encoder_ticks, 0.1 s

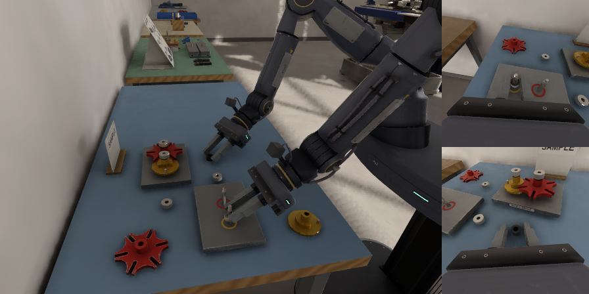R joints 29 50 3 105 128 32 -1, 586 -288 18, 79 29 -54, 34 -94 0, 36. L joints -39 68 -17 97 48 -37 156, 609 -19 49, 84 0 -54, 0 -100 0, 19. Torso joints 510. Camera 759 355 465, -26 -81 -53, -96 29 2
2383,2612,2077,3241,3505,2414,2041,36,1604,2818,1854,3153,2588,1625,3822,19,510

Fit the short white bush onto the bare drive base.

2383,2614,2077,3241,3505,2415,2040,36,1619,2827,1870,3149,2580,1611,3820,0,512
